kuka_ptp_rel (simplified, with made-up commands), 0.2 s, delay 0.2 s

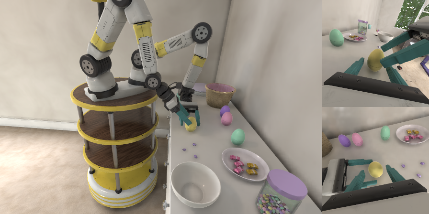R joints -24 37 -4 135 154 30 -1, 533 107 73, 46 50 -73, 74 -68 0, 74. L joints 24 54 -9 137 115 76 -15, 533 136 34, 72 -61 -33, -65 -76 0, 78. Camera 961 -473 474, -66 61 -44, 66 75 4

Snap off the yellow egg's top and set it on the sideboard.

R: PTP_REL {A1 -1.64, A2 1.97, A3 -1.46, A4 -1.48, A5 -0.42, A6 0.77, A7 1.46}
L: PTP_REL {A1 0.20, A2 0.30, A3 0.07, A4 -0.11, A5 -0.13, A6 0.45, A7 -0.40}
